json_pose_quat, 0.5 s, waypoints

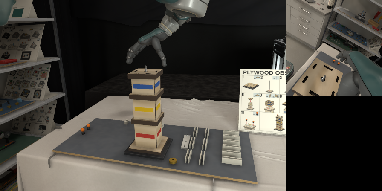R 573 -161 359, -24 7 -97, -5 99 9, 96, tips 16 -23 117, 21 117 118, 4 117 119, -12 118 116, -28 114 95. Base. Camera -260 -446 498, 90 33 -29, 33 -94 -5
{"arm": {"position": [0.573, -0.161, 0.359], "rotation": [0.118, 0.032, -0.992, -0.039], "gripper": 0.096, "thumb": [0.016, -0.023, 0.117], "index": [0.021, 0.117, 0.118], "middle": [0.004, 0.117, 0.119], "ring": [-0.012, 0.118, 0.116], "little": [-0.028, 0.114, 0.095]}, "base": [0.000, 0.000, 0.000]}

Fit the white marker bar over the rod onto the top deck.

{"arm": {"position": [0.600, -0.157, 0.378], "rotation": [0.119, 0.033, -0.992, -0.039], "thumb": [0.015, -0.023, 0.117], "middle": [0.004, 0.117, 0.118], "little": [-0.029, 0.115, 0.094]}, "base": [0.000, 0.000, 0.001]}
